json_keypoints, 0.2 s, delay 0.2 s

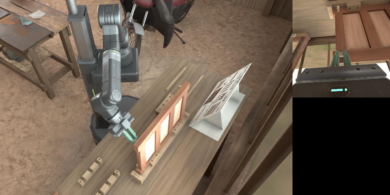R 147 -695 1084, 56 -43 -71, 60 80 0, 12. Base. Camera 193 -1267 2072, 1 63 -77, 100 -4 -1
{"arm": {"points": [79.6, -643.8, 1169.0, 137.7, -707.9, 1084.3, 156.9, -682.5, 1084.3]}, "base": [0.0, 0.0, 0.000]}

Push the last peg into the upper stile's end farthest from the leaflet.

{"arm": {"points": [83.8, -647.4, 1170.3, 145.0, -706.0, 1084.8, 157.1, -690.1, 1084.8]}, "base": [0.2, -0.2, 0.001]}
